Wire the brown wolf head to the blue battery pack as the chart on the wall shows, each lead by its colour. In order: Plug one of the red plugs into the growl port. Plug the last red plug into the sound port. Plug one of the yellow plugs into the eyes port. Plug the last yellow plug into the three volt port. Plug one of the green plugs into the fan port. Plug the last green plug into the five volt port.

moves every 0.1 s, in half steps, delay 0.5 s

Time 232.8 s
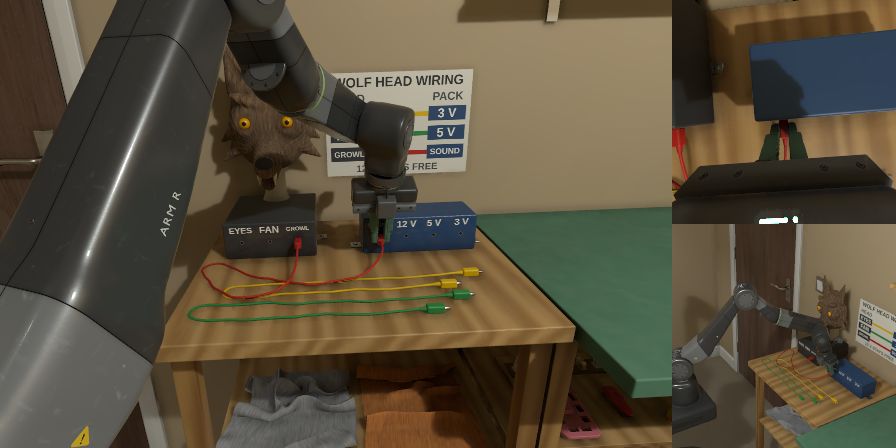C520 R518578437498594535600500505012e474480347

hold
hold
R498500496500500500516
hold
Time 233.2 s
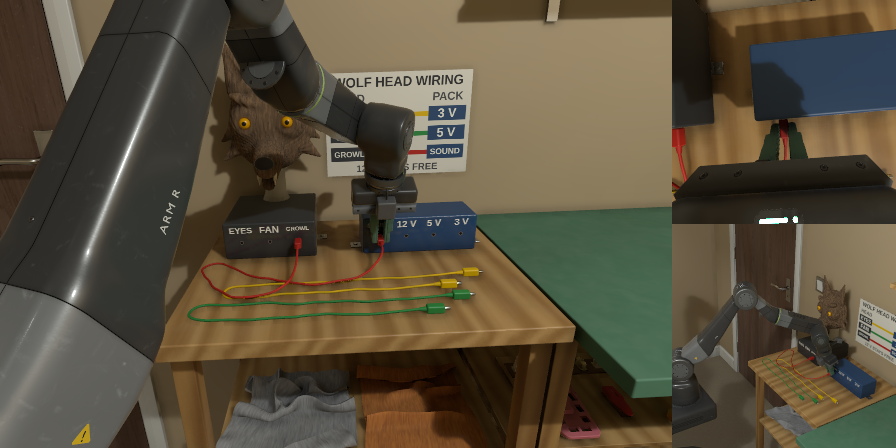C520 R518579437498593537600500504012e474480347

R498500496
hold
R499488494
R499472487
R504456478500508500500
R512450467503522500500
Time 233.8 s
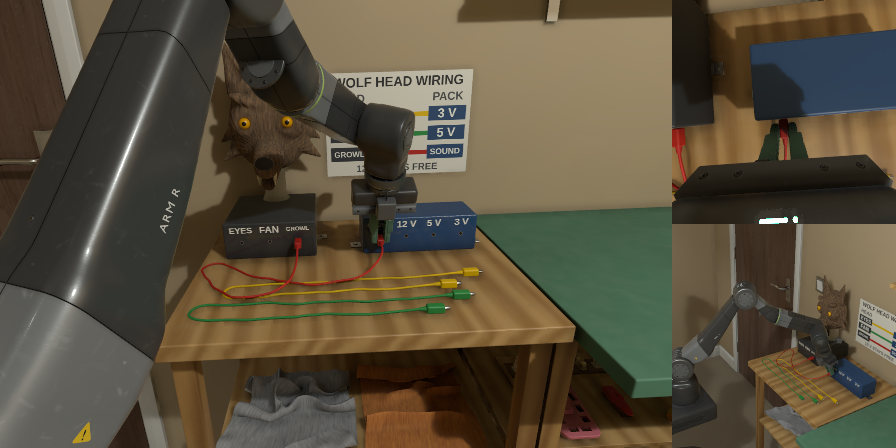C520 R517579437498593537600500504022e474479346

R517460463503534500500
R523480465503546500500
R525496469506552499500
R528500468507554497500
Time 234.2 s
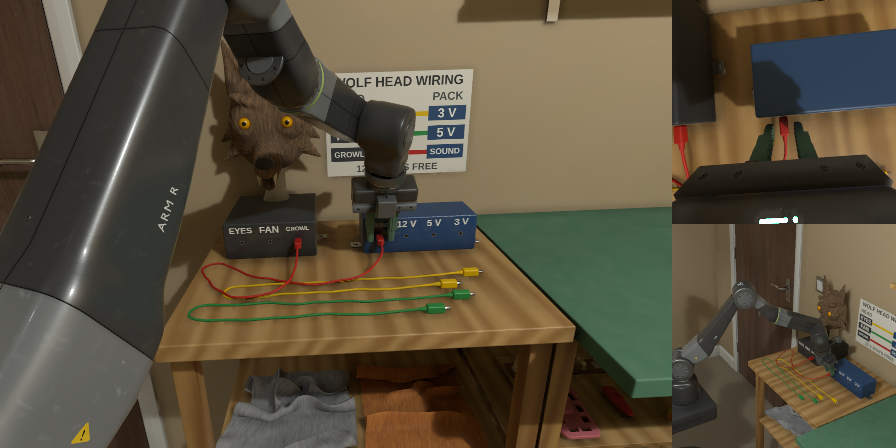C520 R518578436498593537600500504028e474478345

R526500467504554498500
R526500467502554497500
R527500466504554495500
R527500466505554496500
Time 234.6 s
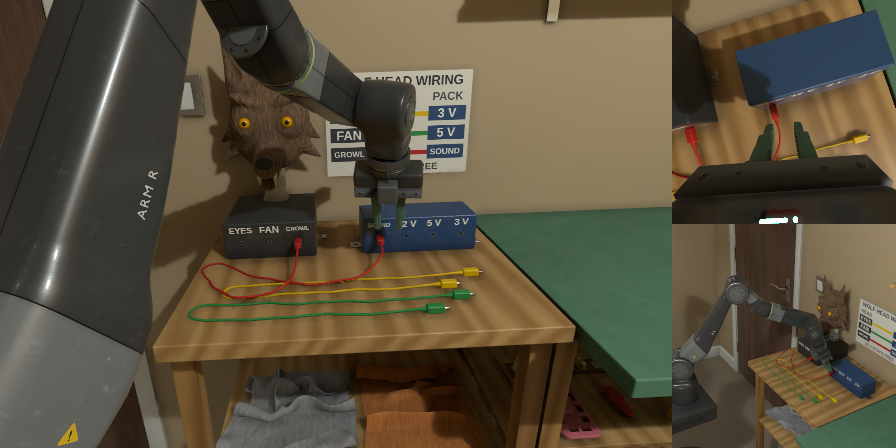C520 R521569429507592538598500481028e471472337

R526500464505554496500
R526500464504556495500
R527500463502556494500
R525500462501554496500
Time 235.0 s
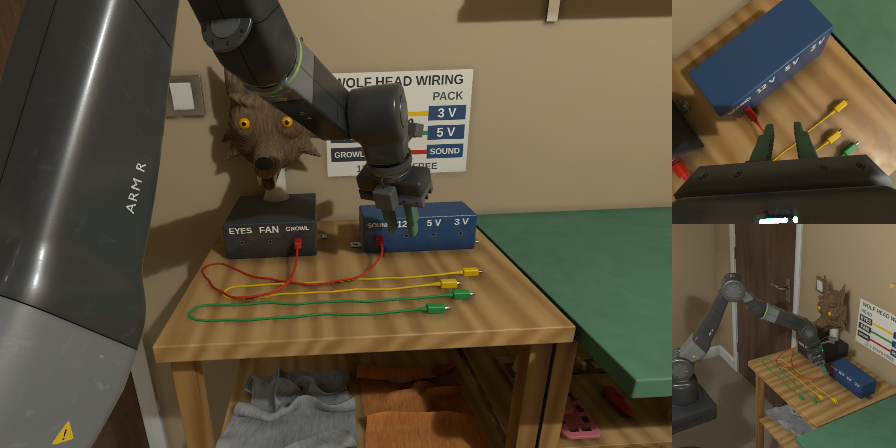C520 R527569422524591535583500444028e469470335

R524500463502550497500
R521500468501546496500
R516510472501538496500
R510528480501528496500
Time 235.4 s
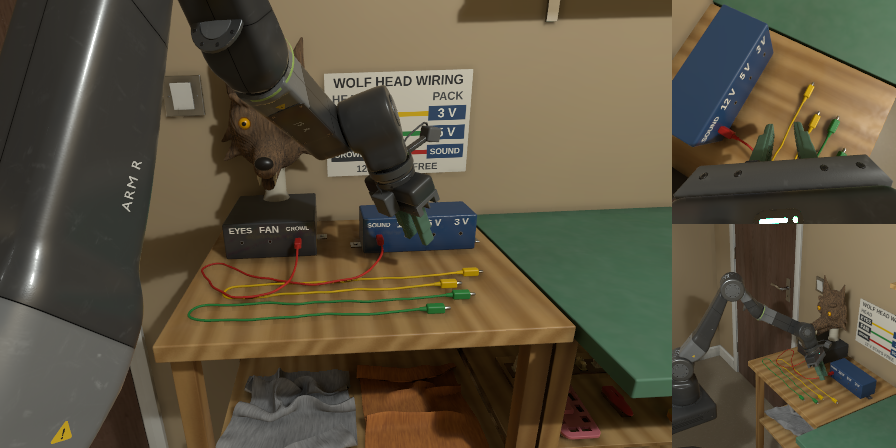C520 R533570415539589525554500416028e469469334

R507534487501516498500
R502530494500506500500
R498518496
hold
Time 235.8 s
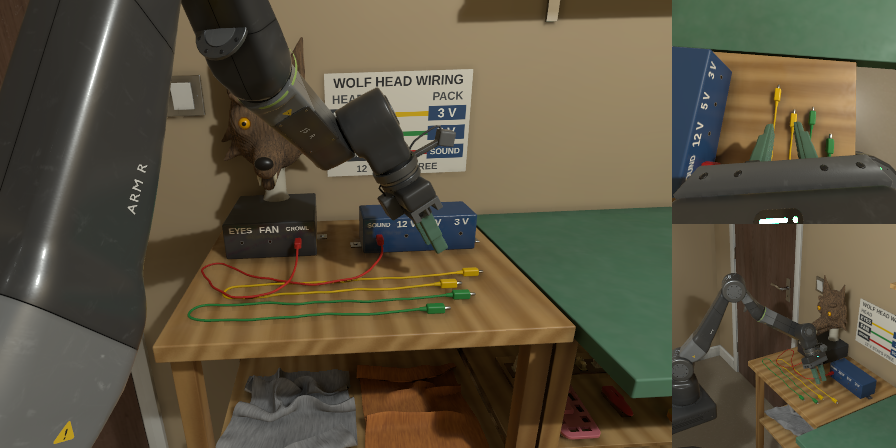C520 R538570408547588511523500403028e470471336

hold
hold
R503510500
R507524500
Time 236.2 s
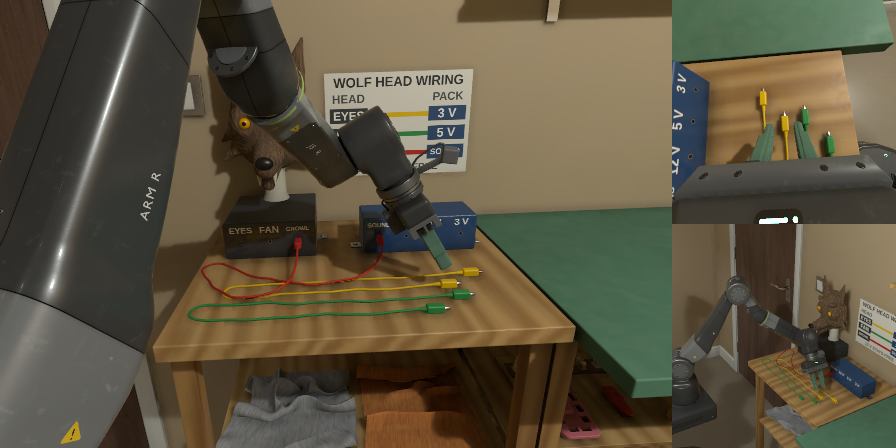C520 R541577405550587503506500400028e472474339

R510532500
R508528499500502500500
R507524497
R506516499
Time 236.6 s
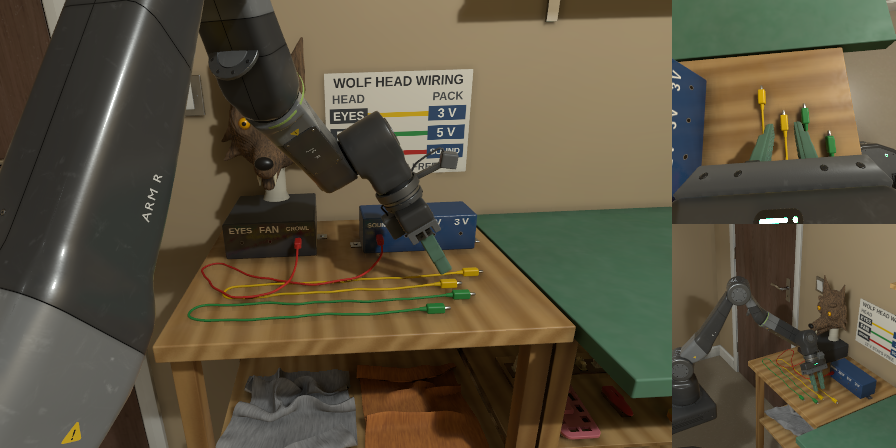C520 R540578405550587503506500400028e472474340

R501508498
hold
hold
R500498497500500500472
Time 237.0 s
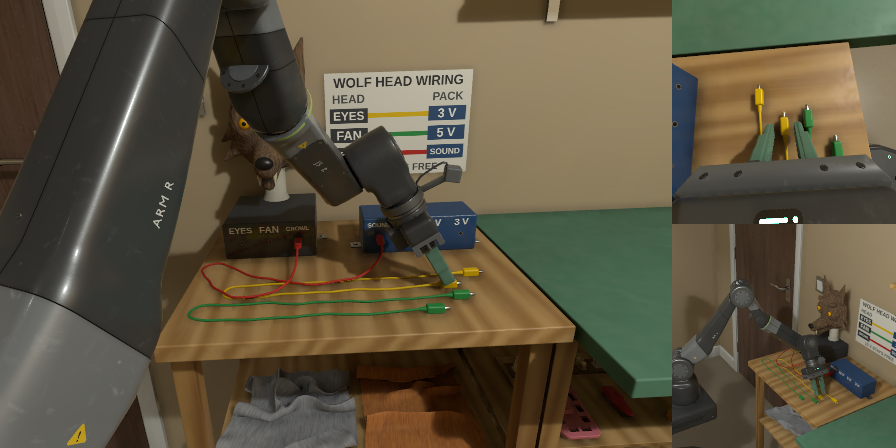C520 R542584405550587502505500400028e474477343

hold
hold
R498498499
hold
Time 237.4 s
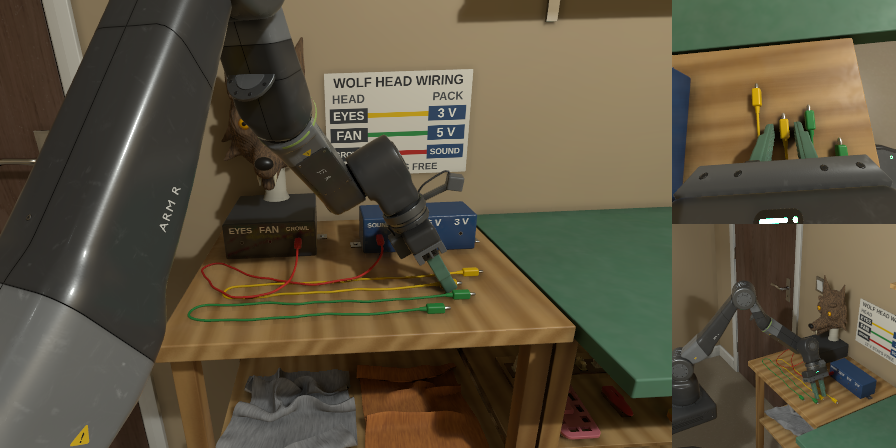C520 R543586405550587502505500400028e475478344

hold
hold
hold
R498478499
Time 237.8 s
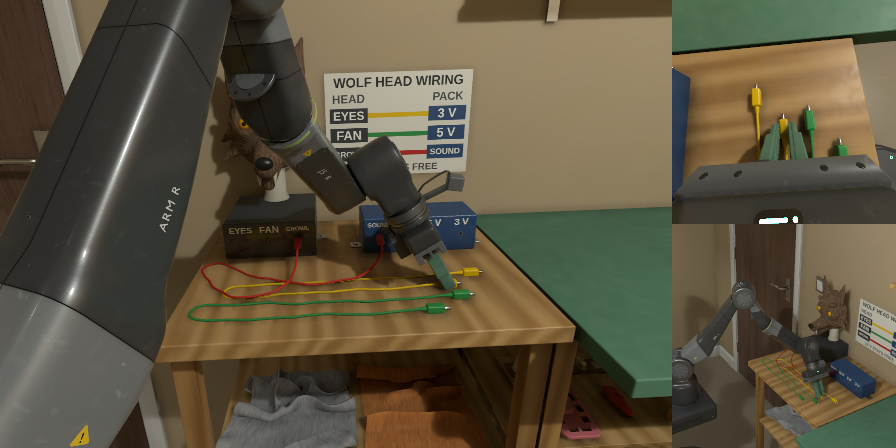C520 R543586405550587502505500400012e475478344

R496454499501498498500
R482430502501492498500
R462424505500482500500
R429440513500466500500
R401466517500452500500
R386486521500444500500
R383494522499442502500
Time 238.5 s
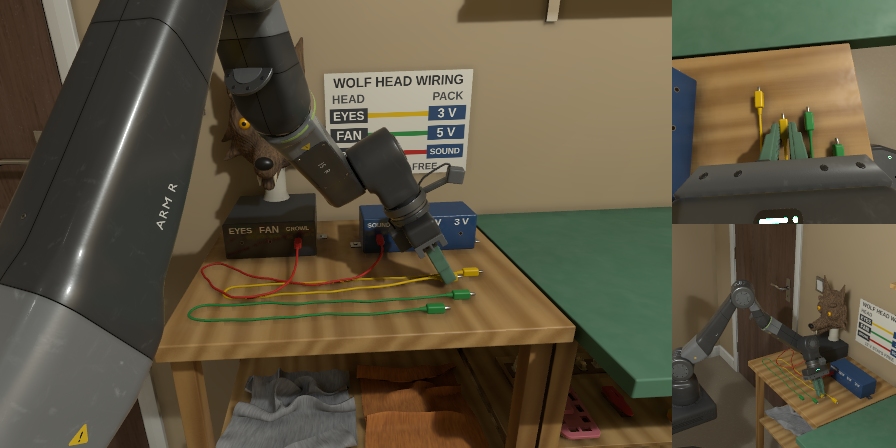C520 R543582405550587503505500400012e474476342

R382500520499442502500
R382500520502442501500
R380500519502442501500
R379500521500442503500
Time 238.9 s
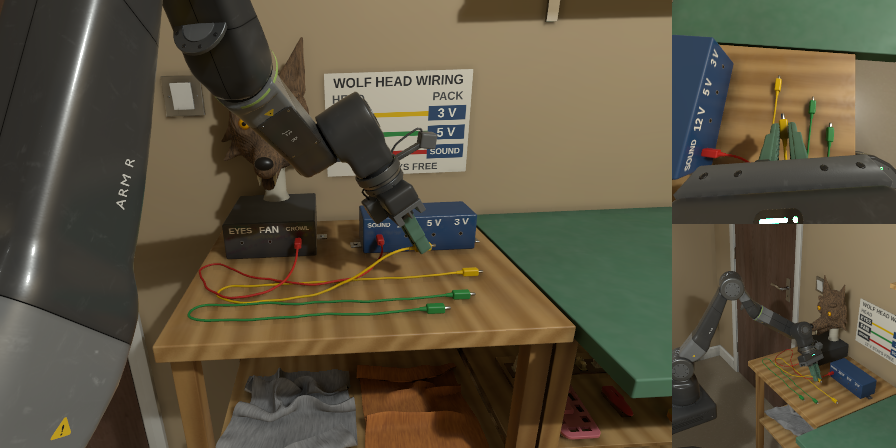C520 R529570408548586514529500404012e465468333

R379500521499442502500
R380500519499442502500
R378502518499442502500
R379502517502442501500
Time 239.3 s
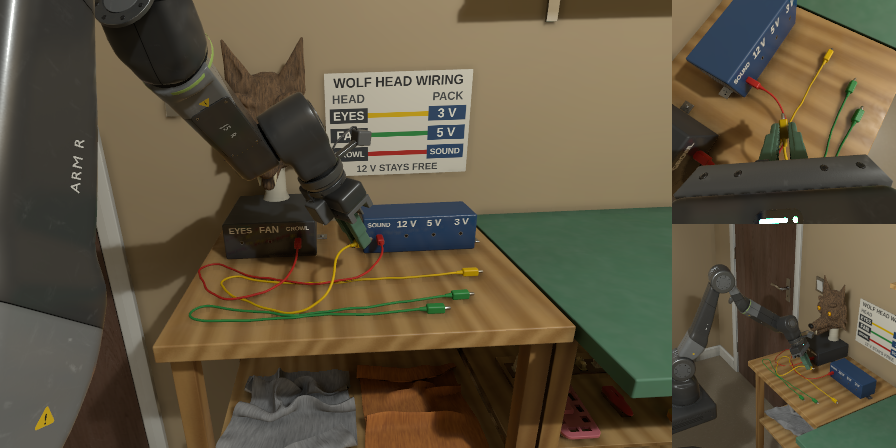C520 R504570413538586533566499425012e456463326

R387506520502446501500
R402514523499454502500
R433530528499468502500
R463540530499482502500
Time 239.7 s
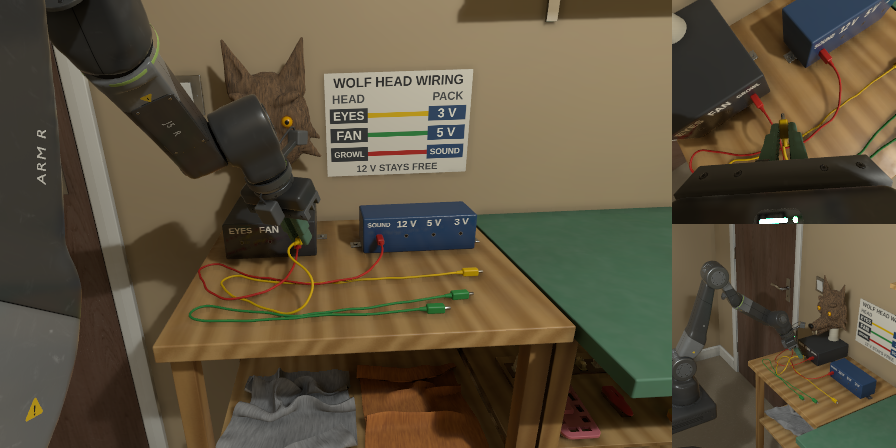C520 R479570418521587545591499459012e449461323

R486534527
R497524518
R500510507
hold
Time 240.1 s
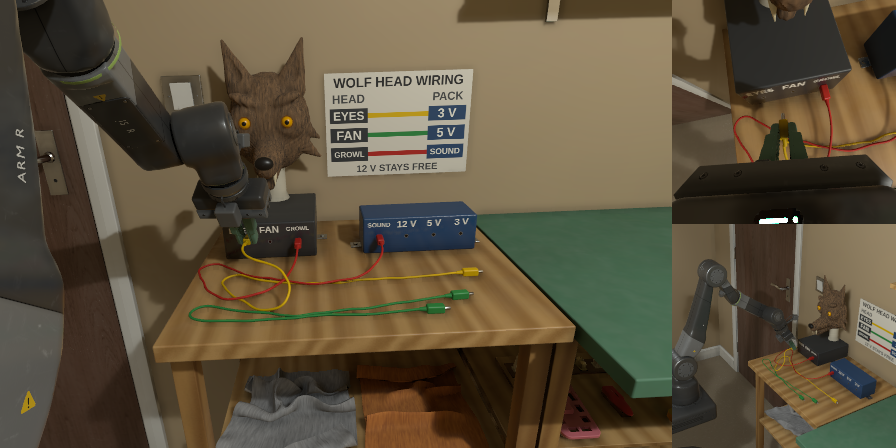C520 R455571422502587550600499496012e443461323

hold
hold
R501500498
hold
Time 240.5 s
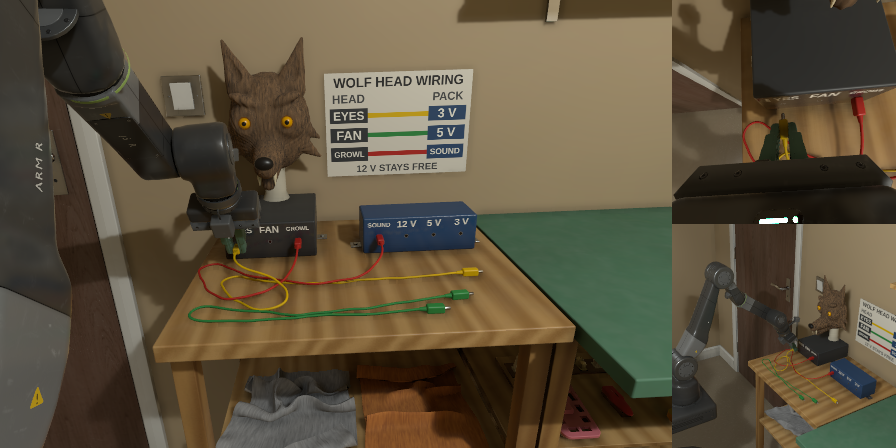C520 R450579428498587549600500505012e442465331

R501500498
R501500498
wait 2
R501498498
hold
R502498501502500501500
R501496506503500500500
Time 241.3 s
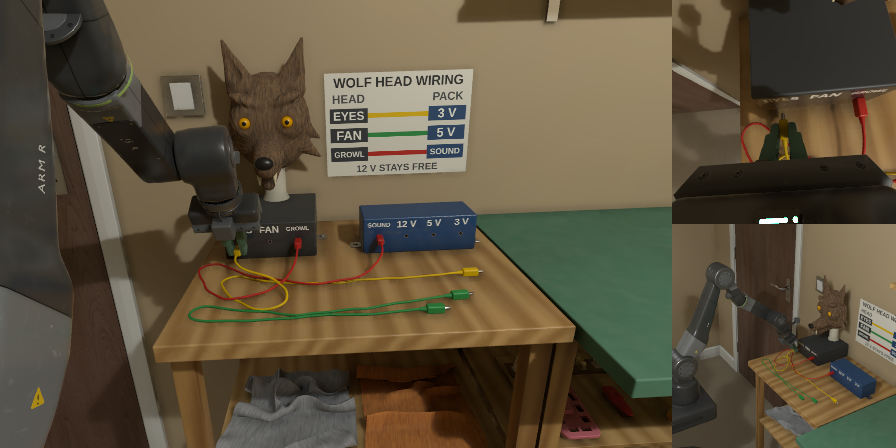C520 R450579428498587549600500504012e442466332

R499496509503500500500
R497498510
R500498510
R500498510
R500498510
R500498510
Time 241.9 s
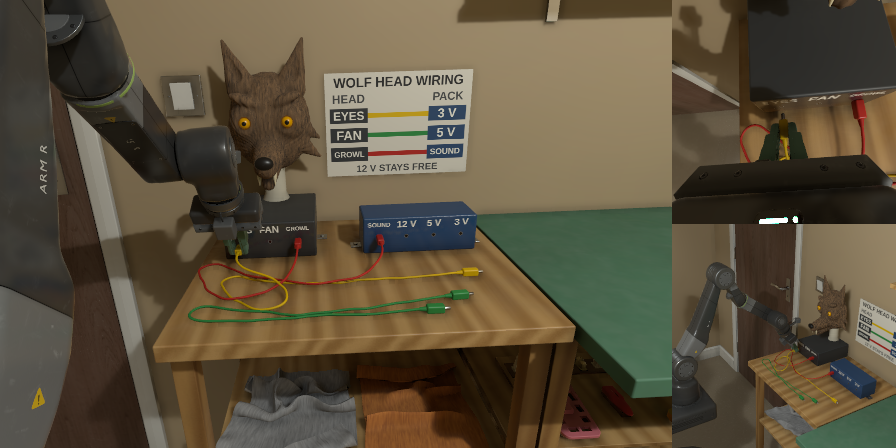C520 R451579429498586550600500504012e442466332

R501498513
R499500514
R500500517
R499500519
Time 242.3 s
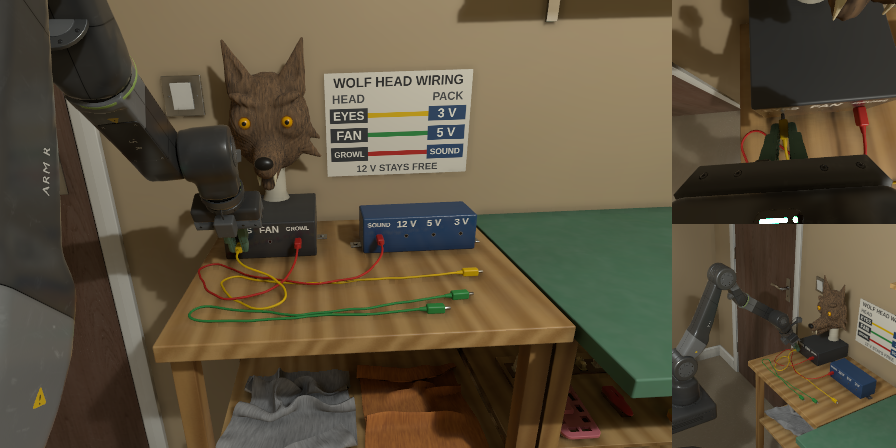C520 R450579432498586551600500504012e442467334

R500500517
hold
hold
R500500503
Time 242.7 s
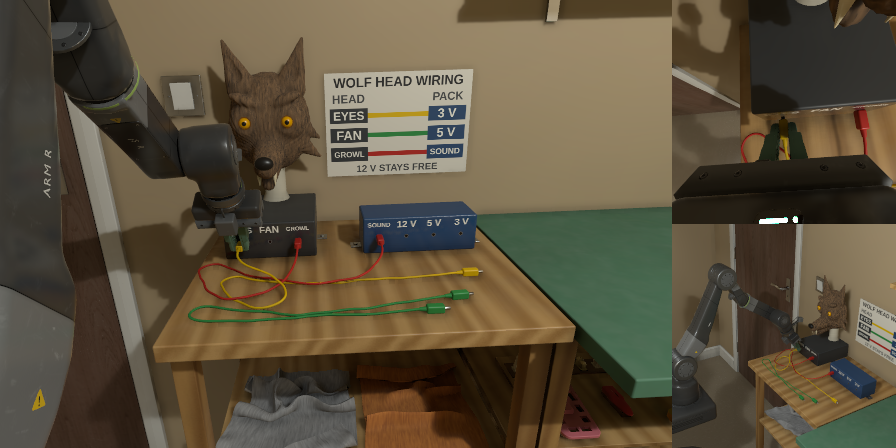C520 R450579433498587550600500504012e442467335

R501500496
R502500494
hold
hold
R501498496500500500516
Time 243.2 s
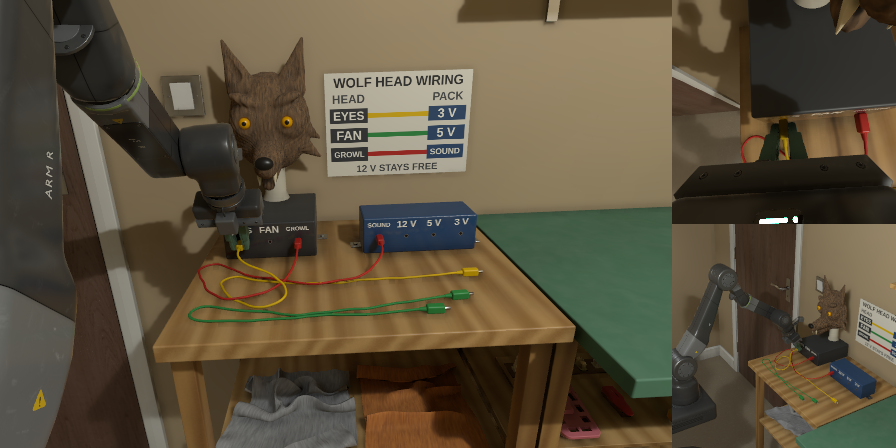C520 R450579434498587550600500504012e442468336

hold
hold
hold
R501498496
hold
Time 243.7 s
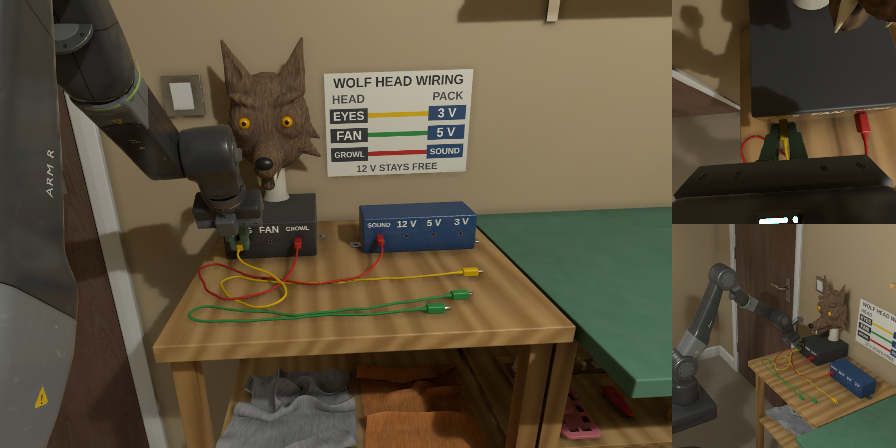C520 R450579434498586551600500505012e442467335

R500490493
R503474482
R517456473500506500500
R540446465500518500500
R572456466500532500500
